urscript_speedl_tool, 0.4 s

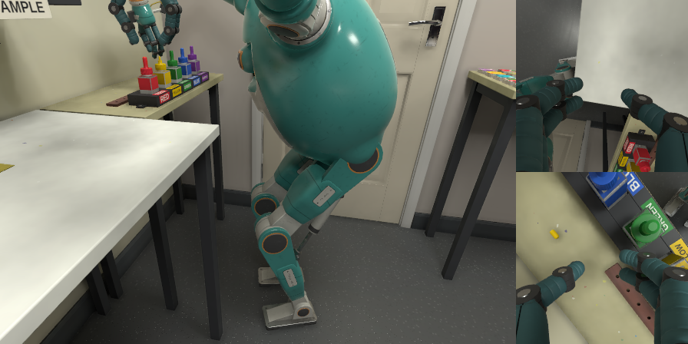R -359 121 1131, 5 96 29, 66 19 -73, 38, tips 0 -28 145, 12 27 147, -12 27 147. L -200 41 620, 0 100 0, -100 0 8, 42, tips 0 30 146, 12 -29 147, -12 -29 146. Base. Camera 1056, 0 46 89, 100 -1 0

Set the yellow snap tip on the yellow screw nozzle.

speedl(in_tool([0.017, -0.160, 0.174, 0.19, 0.56, -1.60]), a=5) # right
rq_move(178) # right
set_thumb([0.000, 0.000, 0.000]) # right
set_index([0.000, 0.000, 0.000]) # right
set_middle([0.000, 0.000, 0.000]) # right
speedl(in_tool([0.000, 0.000, 0.000, 0.00, 0.00, 0.00]), a=5) # left
rq_move(168) # left
set_thumb([0.000, 0.000, 0.000]) # left
set_index([0.000, 0.000, 0.000]) # left
set_middle([0.000, 0.000, 0.000]) # left
set_base([0.000, 0.000, 0.000])
